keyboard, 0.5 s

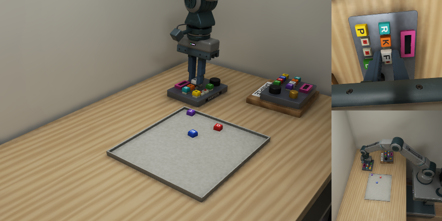R 96 447 1082, 0 100 -1, -76 0 65, 17. Base. Camera 1318, 1 45 89, 100 -2 0

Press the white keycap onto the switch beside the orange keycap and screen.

> f5 w1 q1 x10
